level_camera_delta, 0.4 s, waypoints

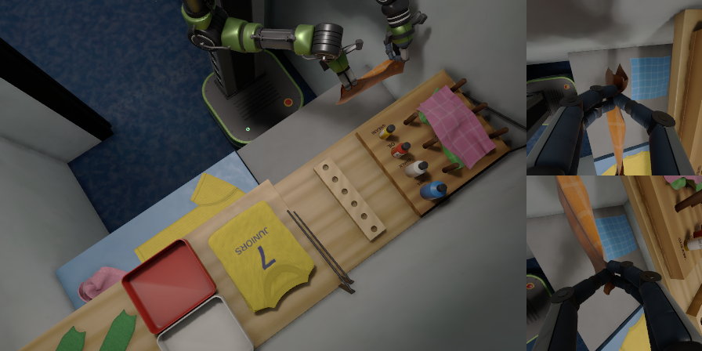R 270 1040 489, 54 76 -36, 19 -52 -83, 0, tips 0 -11 143, 12 -1 145, -12 2 143. L 420 1043 586, 24 96 -13, 38 -21 -90, 0, tips 0 7 142, 12 -4 145, -12 -4 144. Base. Camera 1376, 0 98 19, 100 0 0

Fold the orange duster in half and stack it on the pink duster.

R502478495500502495500t500515493i500485492m500493497 L503478494497501496500t500489495i500512495m500509496 B500500500
